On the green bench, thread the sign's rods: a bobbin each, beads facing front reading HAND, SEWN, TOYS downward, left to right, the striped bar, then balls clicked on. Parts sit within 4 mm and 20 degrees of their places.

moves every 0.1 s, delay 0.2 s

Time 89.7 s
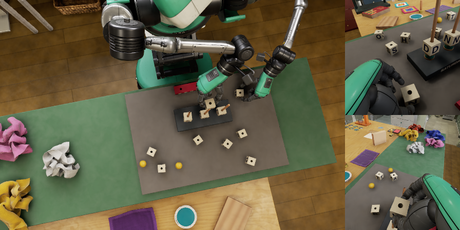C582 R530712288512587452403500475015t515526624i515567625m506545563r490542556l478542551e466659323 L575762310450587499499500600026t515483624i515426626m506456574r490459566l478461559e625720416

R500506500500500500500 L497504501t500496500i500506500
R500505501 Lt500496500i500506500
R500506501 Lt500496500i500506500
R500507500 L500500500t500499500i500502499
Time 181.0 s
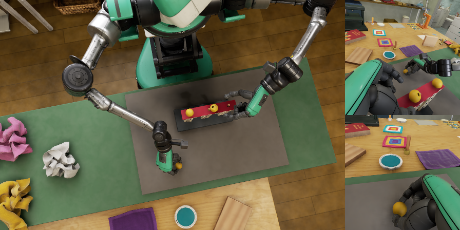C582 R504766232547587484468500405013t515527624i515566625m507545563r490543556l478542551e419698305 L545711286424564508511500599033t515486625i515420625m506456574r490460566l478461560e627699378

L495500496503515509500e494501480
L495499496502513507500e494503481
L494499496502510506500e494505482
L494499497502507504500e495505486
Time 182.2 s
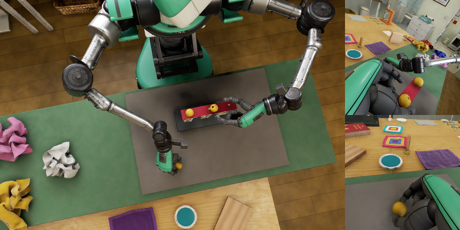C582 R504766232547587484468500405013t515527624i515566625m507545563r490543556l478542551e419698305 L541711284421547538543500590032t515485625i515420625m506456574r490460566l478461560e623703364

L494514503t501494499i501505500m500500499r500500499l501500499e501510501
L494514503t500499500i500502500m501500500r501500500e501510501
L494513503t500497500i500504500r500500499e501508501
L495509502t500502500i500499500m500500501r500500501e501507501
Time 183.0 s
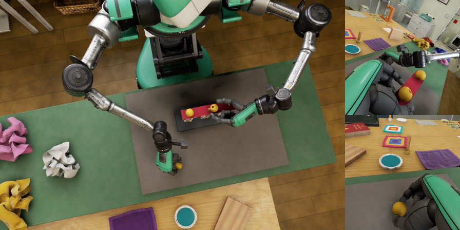C582 R504766232547587484468500405013t515527624i515566625m507545563r490543556l478542551e419698305 L537719285421547538543500590025t515481624i515425625m506456575r490460566l479461559e623708364

L500500500
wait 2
L499500501t500497500i500502500
L499501502t500495500i500504500
hold
Lt500496500i500504500
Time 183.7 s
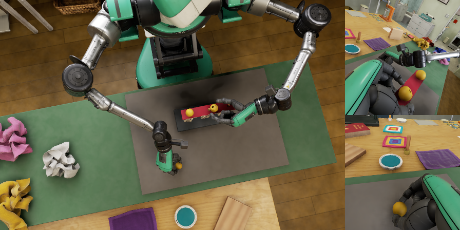C582 R504766232547587484468500405013t515527624i515566625m507545563r490543556l478542551e419698305 L537720285421547539543500590023t515480624i515426625m506456575r490460567l479461559e623709363

Lt500497500i500504500
Lt500497500i500504500
Lt500496500i500504500
Li499504500
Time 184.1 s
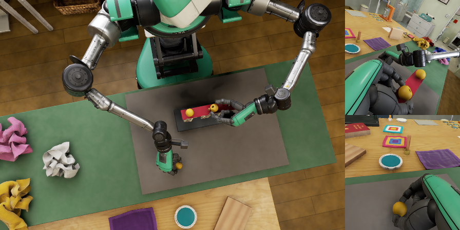C582 R504766232547587484468500405013t515527624i515566625m507545563r490543556l478542551e419698305 L537720285421547539543500590016t515475624i516431625m506456575r490460567l479461559e624709364

Lt500501500i500504500
Lt500497499i500503499m500500499r500500499
Lt500492498i501507498m500500497r500500497l500500498
Lt500487497i501509497
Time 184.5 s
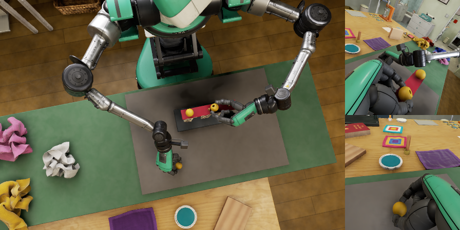C582 R504766232547587484468500405013t515527624i515566625m507545563r490543556l478542551e419698305 L537720285421547538543500590014t515474624i515434626m506456575r490460567l479461559e624709364

Lt501489497m500500497r500500497l500500497
L500496500t501491498i501508498m500500497r500500497
L500491500t501495499i501505499m500500497r500500497l501499498
L504482501t501496499i501504499m500500497r500500497l501499498
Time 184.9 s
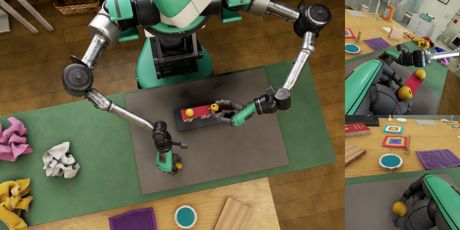C582 R504766232547587484468500405013t515527624i515566625m507545563r490543556l478542551e419698305 L537720285421547539543500590011t515472624i515434625m506456571r490460563l479461556e624709364

L509474502499499499500i500504499m500500497r500499498l500499498
L517471503497499496500
L524475504495498491500r500499499
L528483504494498486500i501505499
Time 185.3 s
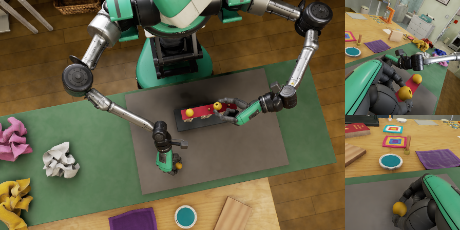C582 R504766232547587484468500405013t515527624i515566625m507545563r490543556l478542551e419698305 L538714286421547538543500590012t515472624i516434625m506456568r490460560l479460554e624707364

L527492504493497484500t501494499i501506499r499499499
L524501504493497483500t501492499i501507499m500499499r499499499l500500499e503489512
L521506504492497482500t500494499i500506499m500499498r500499498
L518508504492497482500t500495499i500505499
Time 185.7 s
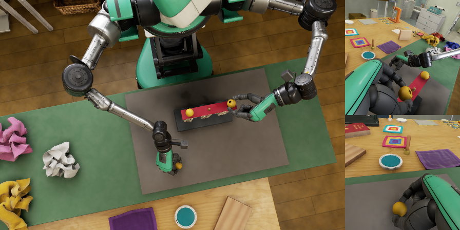C582 R504766232547587484468500405013t515527624i515566625m507545563r490543556l478542551e419698305 L550707287430565530539500592012t515472624i515434625m506456567r490459559l479459554e625703368

L517510504493497482500t500496499r500499500
R501496501 L516511503493497482500m500501501r500500501
R502488501 L515513503493497482500l500500501
R505477503 L515514503493497482500i501504499m500500502
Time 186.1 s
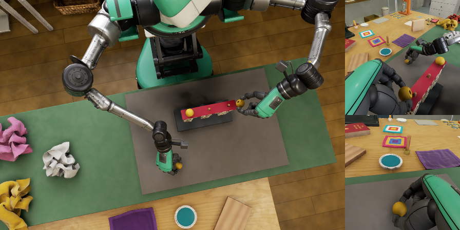C582 R504766232547587484468500405013t515527624i515566625m507545563r490543556l478542551e419698305 L559711288448583520535500593013t515472624i515434625m506455565r490458558l478459553e626700373

R510468506 L515515504494497481500
R518460510 L514515504494497481500
R525455513 L513515503494497482500
R529453517e516477500 L513516503494497482500
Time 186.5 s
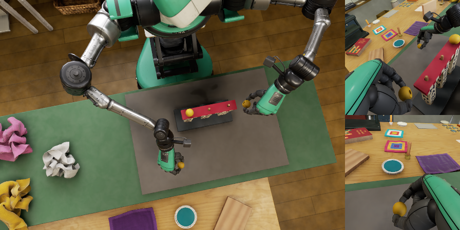C582 R506758233547587484468500405013t515527624i515566625m507545563r490543556l478542551e419695306 L565717289467594511532500595013t515472624i515434625m507456566r490458559l478459553e627700377

R531454521e517475502 L512517503494497481500
R529454526e515475504 L511517503494497481500
R526458531 L511519503495496482500
R522459535 L511519502495496481500
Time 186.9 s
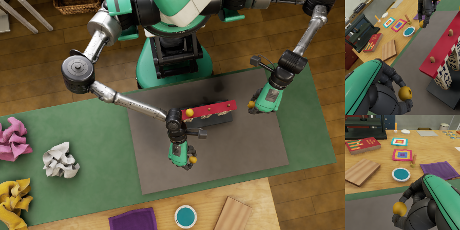C582 R517739239547587483468499405013t515527624i515566625m507545563r490543556l478542551e424686306 L571724289492600502528500596013t515472624i515433625m507456567r490458559l478459554e628700380

R519460539 L510519502495497481500e500499499
R514464544 L509520503495497481500e500499498
R510468549 L508520503496497481500e500500496
R502476552 L508521502496497481500e499501492
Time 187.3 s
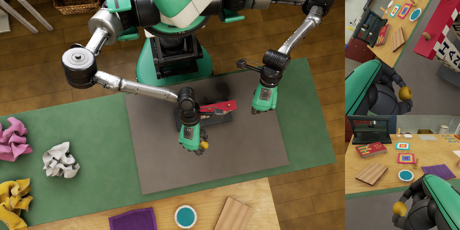C582 R527721255547587483468499405013t515527624i515566625m507545563r490543556l478542551e429677309 L577733290521598495523500597013t515472624i515433625m507456567r490458559l478459554e628701380

R495483552501499500500 L507522501496497481500
R490491549 L507522501496497481500
R487497543 L506523501497497481500
R488501533e488494509 L506524501497496481500
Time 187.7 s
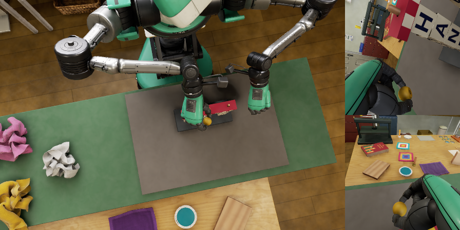C582 R527712276547587483468499405013t515527624i515566625m507545563r490543556l478542551e427670314 L582741291546588491519500598013t515472624i515433625m507456567r490458559l478459554e627701378

R490503522 L506525501497497481500
R493503513 L507527501497497482500r500500501
L508532501497497482500
L509533501498497485500
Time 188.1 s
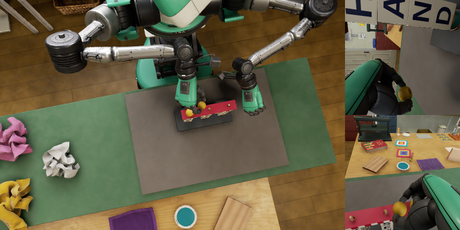C582 R522712288547587484468500405013t515527624i515566625m507545563r490543556l478542551e423668317 L585750291568572490515500599013t515472624i515433625m507456567r490458559l478459554e626702370

L508532501499499490500
L506527501499499495500t501494499i501506499r500500499l501500500
L503519501t501496499i501505499
L501511500500500499500
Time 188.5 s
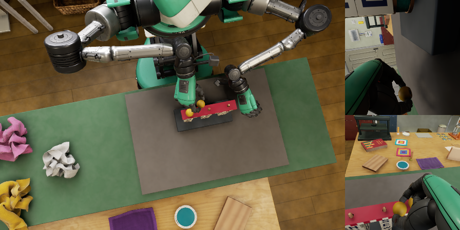C582 R522713289547587484468500405013t515527624i515566625m507545563r490543556l478542551e422668317 L589761292580559490512500599013t515472624i515433625m507456567r490458560l478459554e623707363

hold
Lt501495499i500504499
hold
hold
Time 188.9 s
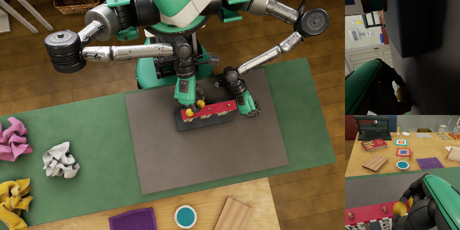C582 R522713289547587484468500405013t515527624i515566625m507545563r490543556l478542551e422668317 L590767292581557490511500599011t515472624i516435625m507456567r490458559l479459554e622709362

R503499500 Lt500498500i500502500
R506500498 Lt500501500i501500500
R510501496 Li500499500
R512501495500500499500 Lt500502500i500498500
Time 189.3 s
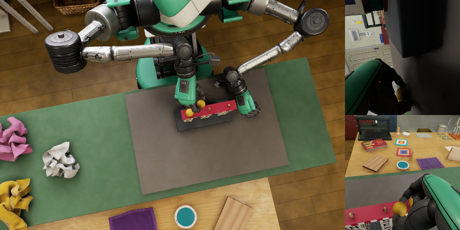C582 R523713289547587484468500405013t515527624i515566625m507545563r490543556l478542551e422668317 L590767292581557490511500599011t515472624i515435625m507456567r490458559l479459554e623709362

R514502495 Lt500502500i500498500
R514502495 Lt500503500i500497500
R512503495 Lt500509500i500491500m500500502r500500502l500500502
R508503497 L500499501t500512500i499488500m500501505r500500503l500500503
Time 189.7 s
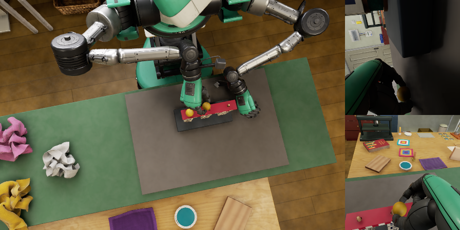C582 R528713287548586484468500405013t515527624i515566625m507545563r490543556l478542551e426668316 L590767292581557490512500599015t515474624i516433625m507455567r490458559l479459554e623709362

R504503499 L500493501t500511500i499490500m500501505r500499504
R501502500 L501486500500500501500m500501505r500500502
L502484500500499505500i500498500r500500502l500500502
L502486501501498510500i500499500
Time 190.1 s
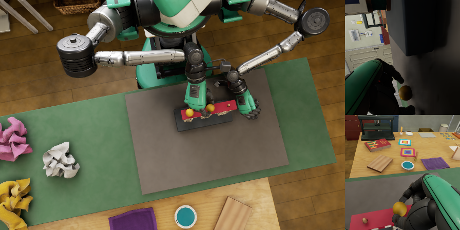C582 R531715286548586484468500405013t515527624i515566625m507545563r490543556l478542551e430668314 L590766292581557490512500599031t515485624i515421625m506456571r490458562l478459556e623709362

R500500500 L503489500502497515500r500500502
L504491500502496517500r500501501l500501501
L505493500502496518500
L505494501501496519500r500501501
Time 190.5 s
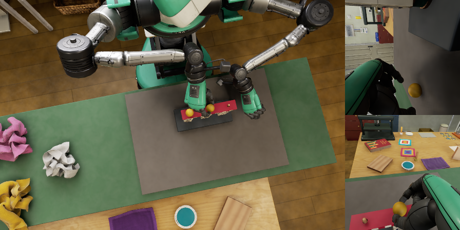C582 R531715286548586484468500405013t515527624i515566625m507545563r490543556l478542551e430668314 L590760292572569494508500600034t515488624i515419625m506457574r490458564l478460558e625707367

L506494501501496519500l501501501
L507494501500496519500
L507494500500496519500r500501501
L506495501500496519500
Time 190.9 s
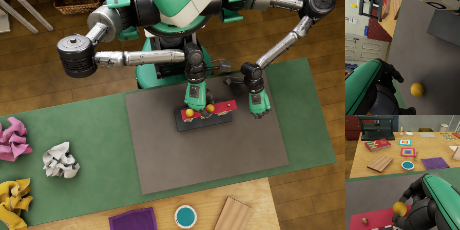C582 R531715286548586484468500405013t515527624i515566625m507545563r490543556l478542551e430668314 L591759292554584498503500600034t515488624i515419625m506457574r490459565l478461559e628707377

L506495501500496519500
L507495501499497519500
L507496501499497519500
L507496501499496519500
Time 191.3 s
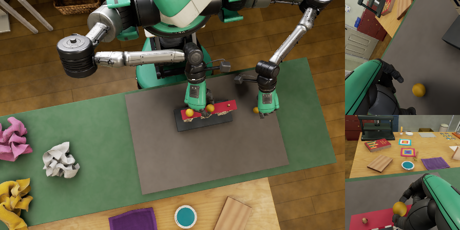C582 R531715286548586484468500405013t515527624i515566625m507545563r490543556l478542551e430668314 L593757293527596501497500600034t515488624i515419625m506457574r490460566l479461560e629707386

L507496501499496518500
L507496501499496518500
L507497502498496519500
L507497502498496519500
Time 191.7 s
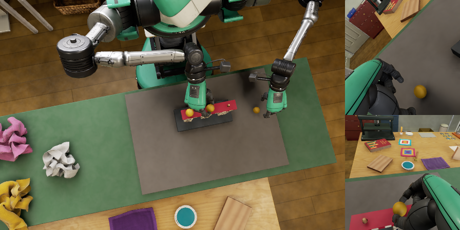C582 R531715286548586484468500405013t515527624i515566625m507545563r490543556l478542551e430668314 L595756293501600500492500600034t515488624i515419625m506457574r490460566l479461560e629709394

L507497502498496519500
L506496501498497518500
L506497501497497517500
L506498501497497516500
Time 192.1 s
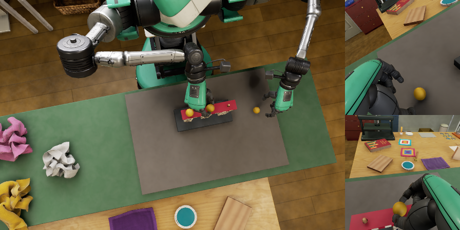C582 R531715286548586484468500405013t515527624i515566625m507545563r490543556l478542551e430668314 L597755293478598497487500599034t515488624i515419625m506457574r490460566l479461560e629710401

L506501502498497514500
L504503502498497511500
L501506501499498508500
L499508500499499505500
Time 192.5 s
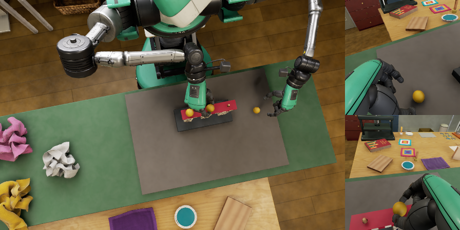C582 R531715286548586484468500405013t515527624i515566625m507545563r490543556l478542551e430668314 L598754294456589492482500598034t515488624i515419625m506457574r490460566l479461560e628711406

L499506500
hold
hold
R498500501
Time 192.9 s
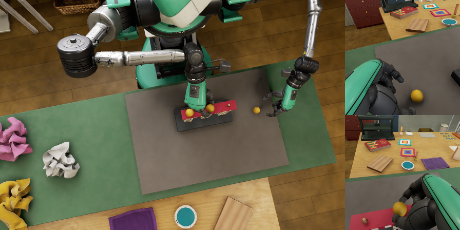C582 R531715286548586484468500405013t515527624i515566625m507545563r490543556l478542551e430668314 L598757294450586490480500598034t515488624i515419625m506457574r490460566l479461560e628711407

R497501501
R498502500
hold
R500502500
R500503501
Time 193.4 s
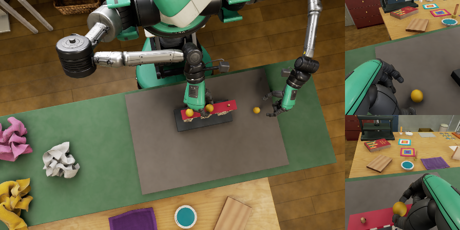C582 R530715286548586484468500405013t515527624i515566625m507545563r490543556l478542551e430668314 L598757294450586490480500598034t515488624i515419625m506457574r490460566l479461560e628711407

R500503501
R500503501
hold
hold
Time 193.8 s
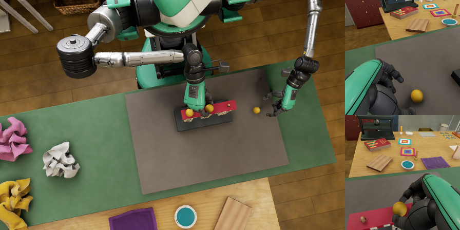C582 R530717286548586484468500405013t515527624i515566625m507545563r490543556l478542551e430668314 L598757294451586490480500598034t515488624i515419625m506457574r490460566l479461560e628711407

hold
Rt500510497
hold
Rt500505499i501496499
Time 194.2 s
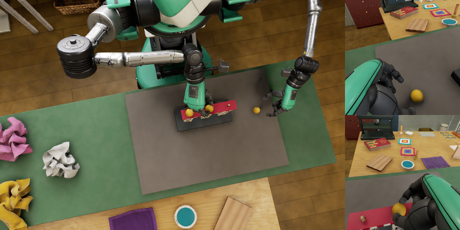C582 R530717286548586484468500405010t516529624i515564624m507545563r490543556l478542551e430669314 L598757294451586490480500598034t515488624i515419625m506457574r490460566l479461560e628711407

R500501500t500499500i500499500
Rt500498500i500501500
Rt500498500i500502500
R500499500t500498500i500502500
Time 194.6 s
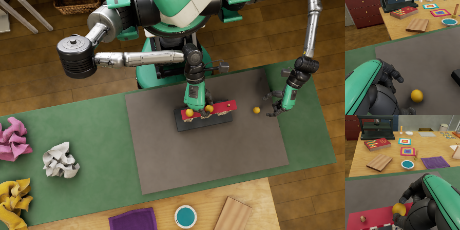C582 R530717286548586484468500405011t515529624i515565625m507545563r490543556l478542551e430669314 L598757294451586490480500598034t515488624i515419625m506457574r490460566l479461560e628711407

R500496500t500497500i500503500
R500494500
R500493500t500496500i500502500m500499505r500498504l500498504
R500495500i500502501m500498507r500499504l500499503
Ri500502501m500498507r500498507l501498506
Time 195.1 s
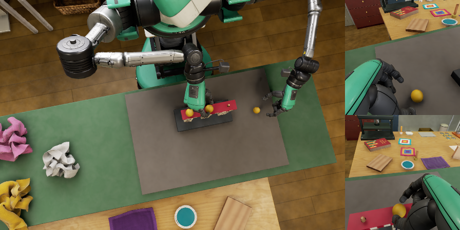C582 R530716286548586484468500405016t515525624i515568625m507545563r490543556l478542551e430668314 L598757294451586490480500598034t515488624i515419625m506457574r490460566l479461560e628711407

Rm499500506l500500503
R500499500i500501500m499501504r500500503l500500503
Rm500500502r500500502l500500502
Rt500502501i500497500m500501502r500500503l501499503
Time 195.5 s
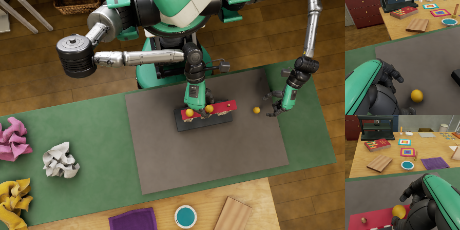C582 R530715286548586484468500405018t515523624i515570625m507542570r490541562l479540556e430668314 L598757294451586490480500598034t515488624i515419625m506457574r490460566l479461560e628711407

R500498500t500504501i500495500
R500496500t500504500
R500495500t500505500i500495500
Rt500505500i500495500
